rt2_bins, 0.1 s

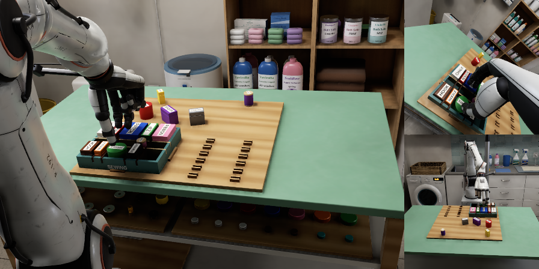R 500 126 95, 2 0 -100, 100 9 2, 59, tips 21 26 177, 34 106 178, 9 106 178, -14 58 87, -31 56 78. Base. Camera -331 -343 559, 84 26 -47, 25 -97 -8

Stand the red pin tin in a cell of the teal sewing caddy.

0 144 129 127 127 128 142 145 128 128 128 128 128 128 128 128 128 128 128 129 129 127 129 128 128 128
